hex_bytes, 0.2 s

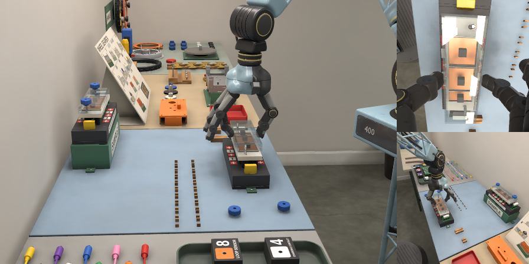R 125 449 1220, -2 100 -2, -100 -2 -5, 54, tips 0 -40 176, 30 95 177, 0 38 178, -30 97 176. Camera 558, 0 35 94, 100 0 0

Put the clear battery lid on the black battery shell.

8027F383B800800800BDF800800800800800800800800800800800800
